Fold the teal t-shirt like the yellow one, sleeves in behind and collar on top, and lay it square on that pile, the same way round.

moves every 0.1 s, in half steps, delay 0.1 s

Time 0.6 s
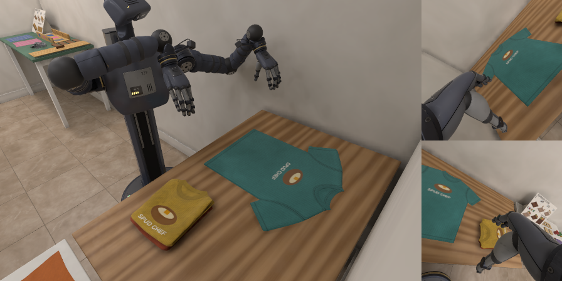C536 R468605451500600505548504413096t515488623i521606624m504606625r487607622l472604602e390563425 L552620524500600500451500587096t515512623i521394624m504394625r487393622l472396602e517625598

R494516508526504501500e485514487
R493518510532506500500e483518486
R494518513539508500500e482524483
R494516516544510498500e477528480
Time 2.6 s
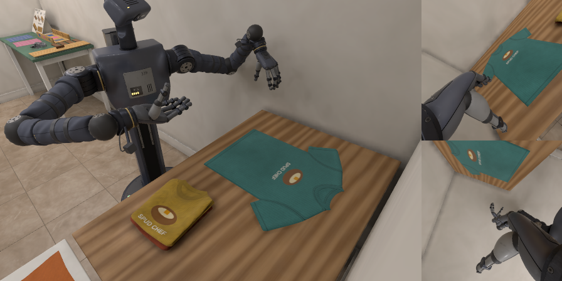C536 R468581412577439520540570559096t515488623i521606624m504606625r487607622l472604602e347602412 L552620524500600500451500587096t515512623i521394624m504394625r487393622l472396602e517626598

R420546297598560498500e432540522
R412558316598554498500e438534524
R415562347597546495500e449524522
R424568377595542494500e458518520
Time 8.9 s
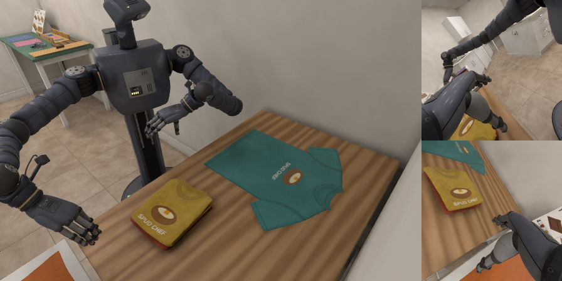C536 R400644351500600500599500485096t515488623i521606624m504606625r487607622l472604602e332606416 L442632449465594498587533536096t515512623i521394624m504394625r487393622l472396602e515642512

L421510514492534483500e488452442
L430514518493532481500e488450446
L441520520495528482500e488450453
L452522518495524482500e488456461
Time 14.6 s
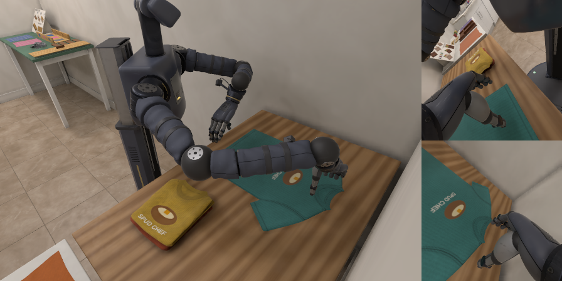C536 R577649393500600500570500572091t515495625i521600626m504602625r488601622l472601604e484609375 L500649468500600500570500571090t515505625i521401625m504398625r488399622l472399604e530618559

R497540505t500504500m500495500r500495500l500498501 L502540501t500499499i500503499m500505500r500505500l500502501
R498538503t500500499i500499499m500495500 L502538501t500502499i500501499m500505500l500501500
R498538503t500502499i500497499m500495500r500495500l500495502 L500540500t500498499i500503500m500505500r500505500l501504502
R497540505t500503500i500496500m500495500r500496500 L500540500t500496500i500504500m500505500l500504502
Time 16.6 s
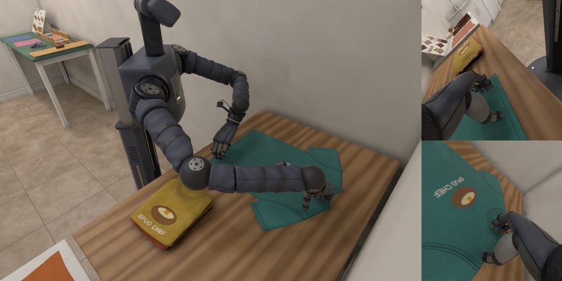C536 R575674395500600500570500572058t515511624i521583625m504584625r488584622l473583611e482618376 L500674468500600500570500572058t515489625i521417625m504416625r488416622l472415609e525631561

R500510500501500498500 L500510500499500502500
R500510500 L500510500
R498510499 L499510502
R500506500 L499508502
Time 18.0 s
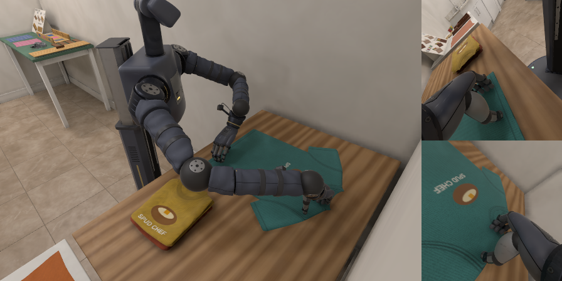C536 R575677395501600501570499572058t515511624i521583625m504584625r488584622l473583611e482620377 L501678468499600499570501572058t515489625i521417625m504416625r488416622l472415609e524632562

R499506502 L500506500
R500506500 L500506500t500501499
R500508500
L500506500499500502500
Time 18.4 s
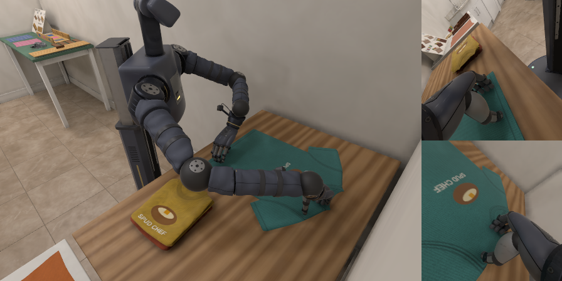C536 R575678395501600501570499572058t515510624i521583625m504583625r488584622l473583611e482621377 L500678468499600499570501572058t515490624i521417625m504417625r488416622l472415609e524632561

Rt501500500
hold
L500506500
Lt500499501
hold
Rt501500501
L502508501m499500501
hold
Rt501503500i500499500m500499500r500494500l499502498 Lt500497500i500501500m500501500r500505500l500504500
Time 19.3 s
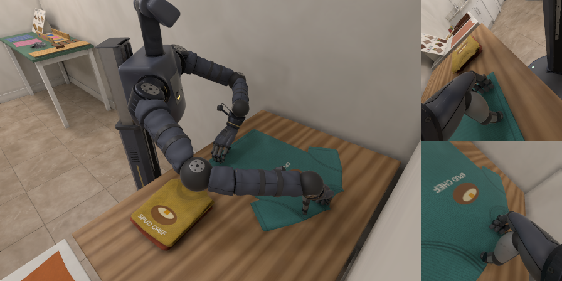C536 R575678395501600500570499572058t515510625i521583625m504583625r488584622l473583611e482621377 L500678467499600499570501572058t515490625i521417625m504417625r488416622l472415609e524633561

Rt502519497i500491499m500495499l499497498 Lt501481498i500510499m500505499r500506500l500506500
Rt503534493i500482498m500491499 L502506501t503466493i500518498m500509498
R500510500503500499500t504542488i500478496m500488498r500496500l500496499 L500506500t503461490i500520497m500511498r500504500l500504500
Rt502528490i500481496m500488498r500492500l500493500 Lt503472491i500517497m500512498r500508500l500507500
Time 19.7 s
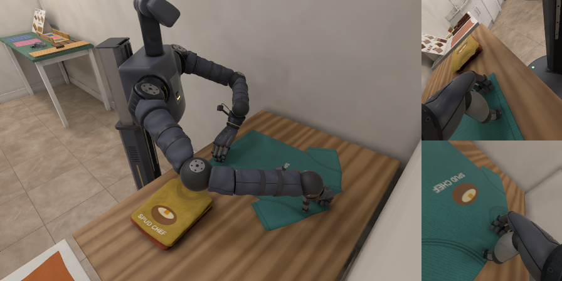C536 R575678395501600500570499572037t516525623i521576625m504579624r488579622l473580609e482621377 L500678468499600499570501572038t515476623i521426625m504421625r488421622l472420609e524633562

Rt500507498i500489498m500491499r500489500l500490500 L500504500t500492498i500510498m500510499r500511500l500511500
Rt498491505i500496500m500496501r500489500l500489500 Lt499507504i500503500m500506501r500512500l500511500
Rt498488506i500498501m500498502r500492500l500492500 L502504501t499511506i500501501r500509500l501509500
R499506497t498488505i500500501r500494500l500494500 L502506501t499511505i500499502r500506500
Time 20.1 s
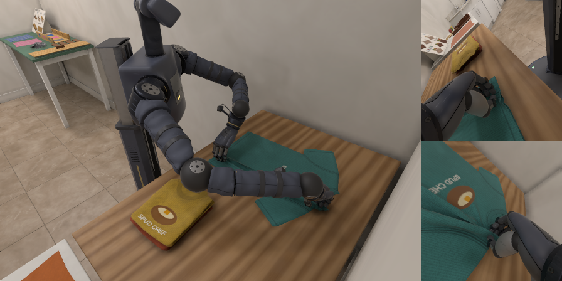C536 R575679395502600502570498572004t517546617i521563623m504566623r488568622l472570609e482621377 L500679467499600499570502572004t517455618i521438623m504434623r488432622l472430609e524633562

R499508497t499492503r500496500l500496500 Lt499508503r500504500l500504500
Rt499494502i500501501r500497500l500497500 L502508501m500501501r500504500l500503500
Rt500495502i500502501 Lt500505502l500503500
Rt500495502 L502508501m500500501r500501500l500501500
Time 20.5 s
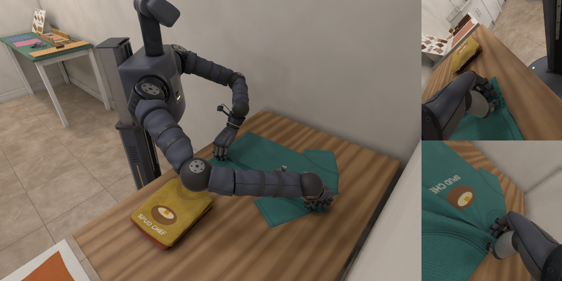C536 R575679395502600502570498572013t516536622i521562624m504565624r488562622l472564609e482621377 L500678467499600498570502572012t516464622i521439624m504435624r488438622l472437609e524633562

Rt500491502i500506501m500503501r500504500l500505500 Lt500508502i500494501m500496501r500495500l500495501
Rt499487502i500510501m500507501r500510500l500511500 L503506502t500513502i500489501m500492501r500490500l500489501
Rt499485502i500511501m500509501r500510500l500511500 Lt499516502i500487501m500490501r500490500l500489500
Rt499485502i500510501m500508501r500510500l500509500 Lt500515501i500489500m500491500r500490500l500490499
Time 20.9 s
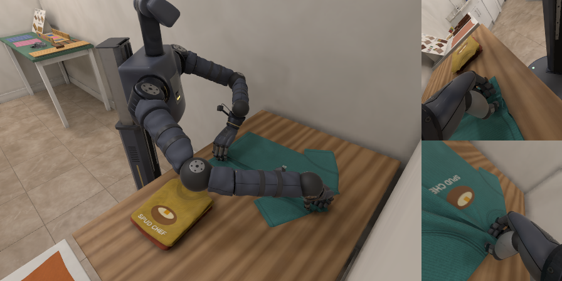C536 R575678395502600502570498571023t515531623i521568625m504569625r488568622l472570609e482621377 L500678468499600499570502572022t515470623i521433625m504432625r488433622l472430610e524633562

R498510496t500486501i500507500m500506500 Lt500514501i500492500m500493500
Rt500487501i500505500r500503500 Lt500512500l500497500
Rt500489500 L503506499t500511501
R499510497t500500501i500501500r500496500l500496500 Lt500501501i500503501m500503501r500503500l500503500
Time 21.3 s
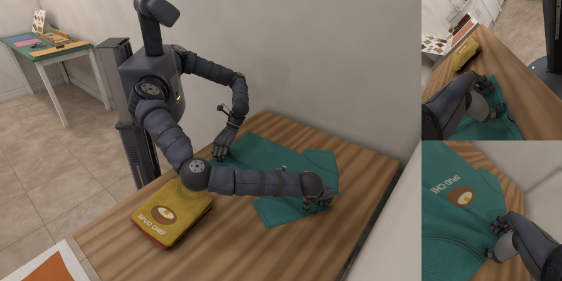C536 R575678395502600501570498571041t515520624i521576625m504576625r488575622l472577609e482621377 L500678468499600499570502572041t515480624i521424625m504424625r488425622l472423609e524633562

Rt501517497i500492499m500496499 Lt500497501m500504501
R499508497t503533491i500483497m500491498 L502508501i500504500m500505500
Rt505543482i499478494m500488497 Lt501488498i500506499m500503499r500504500l500504500
Rt503529487i499483495m500490498r500497500l500498500 L502508501t502474493i500513497m500506498r500504500l500504500
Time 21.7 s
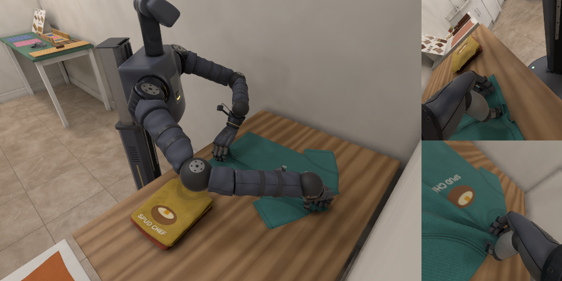C536 R575679395501600501570498572013t516540620i521566624m504570623r488571622l472573609e482621377 L500678468499600499570501572038t515480625i521427626m504428625r488428622l472426609e524633562

R498506499t501508498i500491498m500495500r500495500l500495500 L500506500t503469491i500515497m500507498
Rt500499503i500495500m500498501r500495500 Lt502481495i500510498r500503500l500504500
Rt499493504i500497500m500500501r500495500l501495500 Lt500499501i500503500m500503500r500505500l500505500
R500508500t498491504i500498500m500499501r500496500l501496500 L502504501t499506503i500501500r500505500l501505500
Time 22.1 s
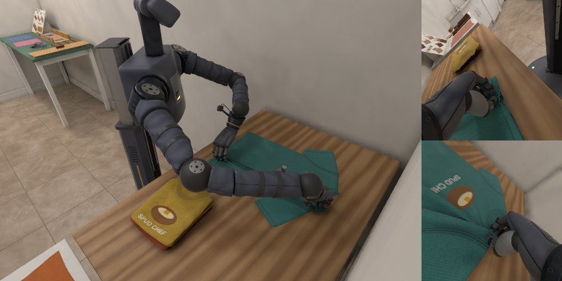C536 R575679395502600502570498571001t517548618i521564624m504565624r488566622l472568609e482621377 L500678468499600499570502572005t517456619i521438624m504434623r488433622l472431609e524633562

Rt498491504i500499501m500500501r500496500l500496500 Lt499507503i500500501m500501501r500505500l501505500
Rt499492503i500501501 L500506500t499507502i500499501
Rt499494502i500502501m500502501 Lt500506502m500500501r500503500
L502506501i500498501r500501500
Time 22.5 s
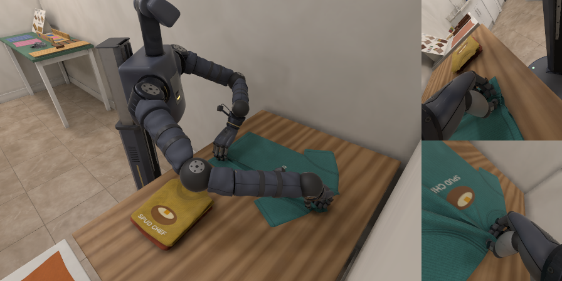C536 R575679395502600502570497571010t516539622i520563624m504565624r488562622l472564609e482621377 L500678467499600499570502572011t515463622i521439624m504436624r488438622l473437609e524633562

Rt500493502i501503501r500503500l500502500 Lt500506502i500496501m500498501r500498500l500498500
Rt500489502i501505501m500503501r500506500l500505500 Lt500509502i500494501m500497501r500494500l500494500
Rt500488502r500507500l500507500 Lt499510502i500493501m500496501r500493500l500493500
Rt499488502i500505501m500503501 L503506499t500511502m500496501l500494500
Rt499489502i500504501m500503501 L503506499t500510502i501495501m500496501
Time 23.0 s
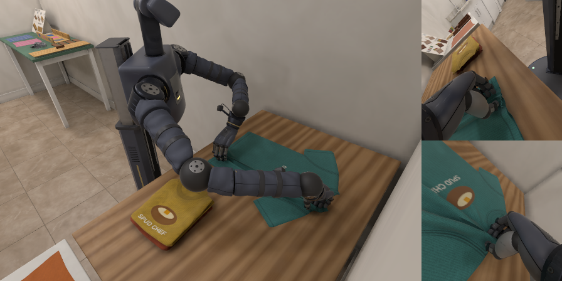C536 R575678395502600502570498571018t515533623i521565625m504567625r488567622l472568609e482621377 L500678468499600499570502572018t515467623i521435625m504434625r488434622l473432609e524633562

R499510497t500489502i500504501 Lt500510501
Rt500490502 Lt500509501
Rt500499501i500499500m499500500r500494500l500494500 L502506501t500501500i500501500m501500500r500505500l500506500
R499510497t501512497i500493498m500496499 Lt501487497i499506498m500503499
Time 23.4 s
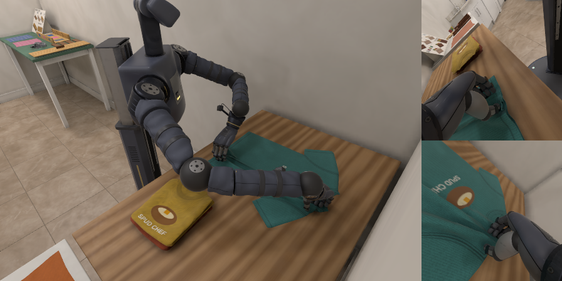C536 R575678395502600501570498571027t515527624i521569626m504569625r488569622l472571609e482621377 L500678467499600499570502572027t515474624i521431625m504431625r488431622l473429609e524633562

Rt502523493i499487496m500493498 Lt503473492i499514497m500507498
Rt503528490i499485496m500492498 Lt505462483i499519493m500511496
R500506500t503527487i499485495m500492497r500498500l501498500 Lt504469485i500517494m500509497
Rt503523488i500484495m500493498r500497500l501497500 Li500516494m500507498r500503500l500502500
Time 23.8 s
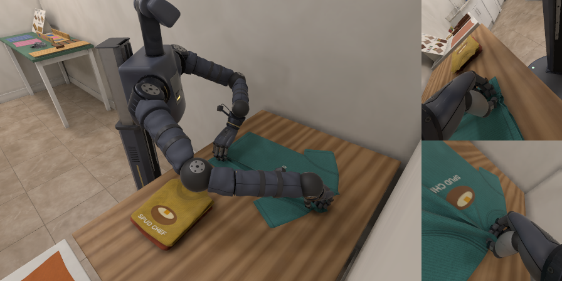C536 R575679395501600501570498572003t517544620i520560623m504562623r488563622l472565609e482621377 L500678468499600499570502572003t517456619i521439624m504437623r488436622l473435609e524633562

Rt503524486i500483493m501492497r500497500 Li499518493m500506498
R499506497t504525486i500482493r500497500l500497500 L500504500t503478487i498520493m500508498r500504500l500503500
R498508499t503526485i499480492m500491497r500497500l500497500 L500506500t503477486l500503500
Li500521492m501508497r500503500l500503500
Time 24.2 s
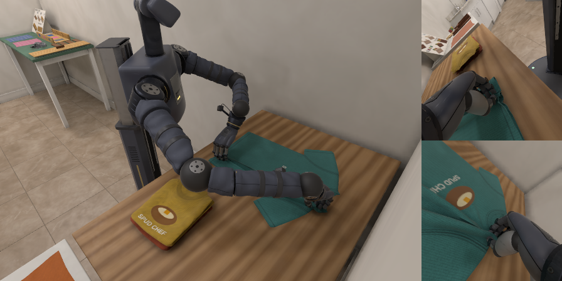C536 R575679395502600502570498571000t517545620i521560624m505561623r488560622l473562609e482621377 L500678468498600499570502572000t516452619i520437624m504440623r488439622l473437609e524633562

Rr500498500l500498500 Lt504475486i500522492m501508497l500503500
Rt503527484i498479491m501490496r500498500l500498500 L503506499i500522491r500503499
R498510499 Lm500509497
Ri498478491 Lt504475484i500524490l500502500
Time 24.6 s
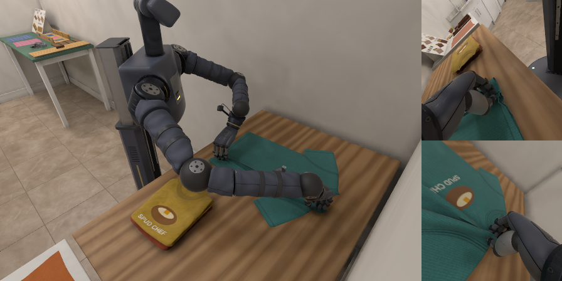C536 R575678395502600502570498571000t517545620i522560624m504560624r488557622l473559609e482621377 L500678468498600499570502571000t516452619i520438625m504441624r488442622l472441609e524633562

Lt504475484m500510496r500502500
Ll500502500
Rt504528484r500499500 Lt503474485i492520492m501510496r500502500
Rl500499500 L500504500l500501500
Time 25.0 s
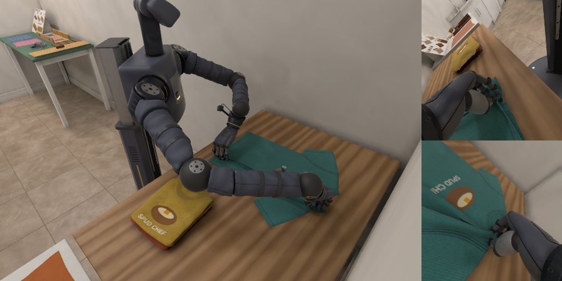C536 R575679395502600502570497572000t516545620i519560625m504560624r488556622l473558609e482621377 L500678468499600498570502572000t517451619i529443624m503442624r488444622l472443609e524633562

Rm500490497 Lt505475485i493519492r500502500l500501500
Rt505528483i501477491m500489496 L503506499t507475485i498523490m501513495l500502500
Rr500499500 Lt508475484r500503500
Rt505529483l500499500 Lm501514494
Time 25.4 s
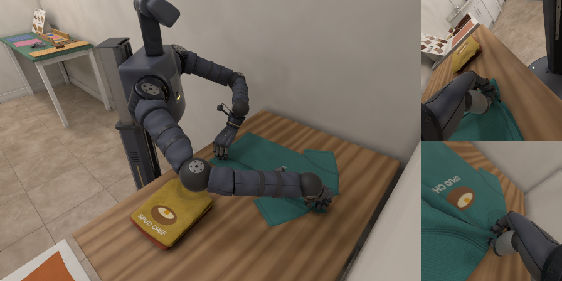C536 R575678395502600502570497572000t515545620i518561625m504560624r488556622l473557609e482621377 L500678468499600498570502572000t514449619i524442625m503440626r487445622l472444609e524633562

R501508496r500499500 Lt506474484l500501500
R501506496i503476490m501489496r500499500 L502504501
R501502496t506530482l500499500 L502498501
R499494497 L500492500i494522490
R498486499499500502500r500499500 L500484500r500502499
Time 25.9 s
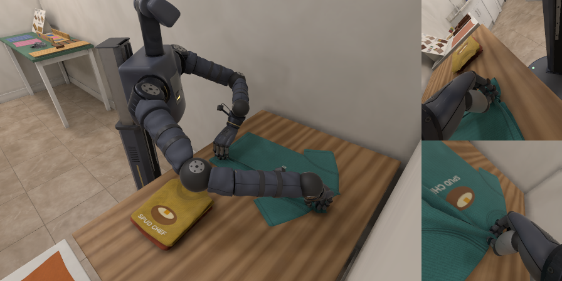C536 R575678395502600502570498572000t517545621i521560625m504559625r488555622l472556609e482621377 L500678468499600499570502572000t514448619i525443625m503440626r487446622l472446609e524633562

R500474500m501489495l500499500 L498472499m502514493
R500464500 L498466499501500498500l500501500
R500462500 L498464499
R500460500499500502500 L498460499t506475483
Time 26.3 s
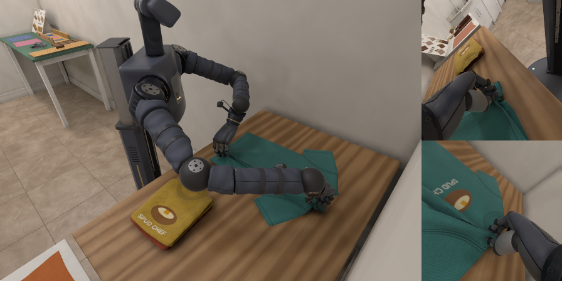C536 R575673395501600501570499572000t518545621i523560626m504559625r488554622l472555609e481619376 L500672467499600499570501571000t514447619i525444625m504440626r487447622l472446609e525630561

R498458499 L500460500
R498460499 L500460500
R498460499 L498460499
R500460500 L498460499
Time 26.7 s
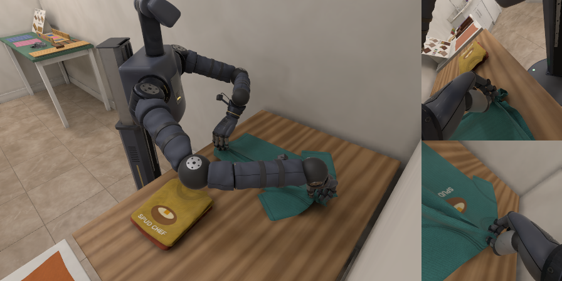C536 R575664394500600501570499572000t518545621i523560626m505559625r488554622l472555609e481616375 L500664467499600499570501572000t514447619i525444625m504440626r487447622l472447609e527626560

R501460498 L498462499
R500460500499500502500 L498460499501500498500
R498460499 L497460501
R498460499e501476496 L498460499
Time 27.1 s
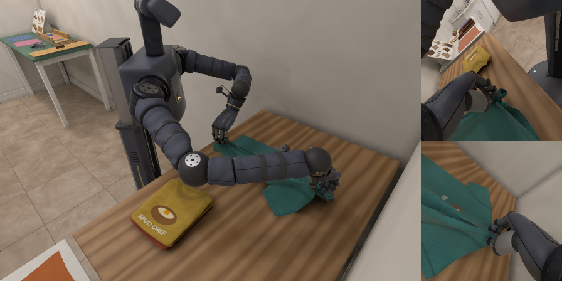C536 R575656394500600500570500572000t518545621i523560626m505559625r488554622l472555609e482613374 L500655467500600500570500572000t514447619i525444625m504440626r487447622l472447609e529622559

R498460499 L498460499
R500460500 L498462499e508472496
R500464500 L500464500
R500466500497500501500 L500468500
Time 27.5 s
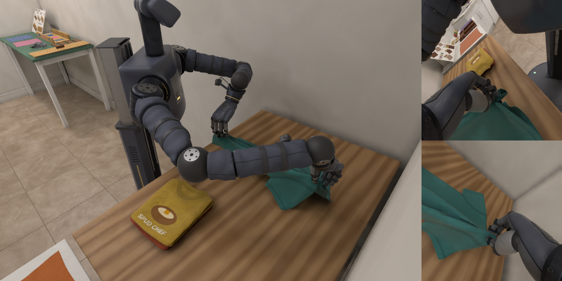C536 R574647394500600500570500572000t518545621i523560626m505559625r488554622l472555609e482608374 L500646467500600500570500572000t514447619i525444625m504440626r487447622l472447609e530617558

R498472499 L500474500
R500480500 L498480499
R500486500 L498486499
R500492500 L500492500501500498500
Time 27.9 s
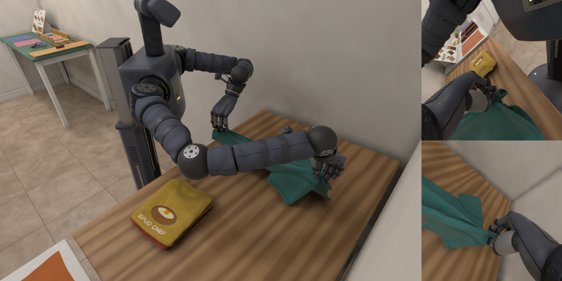C536 R574641394499600499570501572000t518545621i523560626m505559625r488554622l472555609e483606374 L499640467500600500570500572000t514447619i525444625m504440626r487447622l472447609e531613557

hold
hold
hold
hold
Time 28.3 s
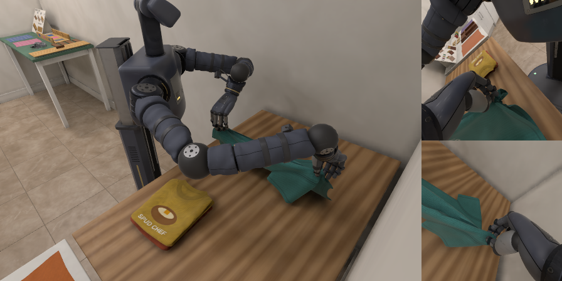C536 R574640394499600499570501572000t518545621i523560626m505559625r488554622l472555609e483606374 L500639467501600500570499572000t514447619i525444625m504440626r487447622l472447609e531612556

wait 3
R500498500 L499498502
R498496499 L497496501
R498492499 L498492499
R498488499 L497490498
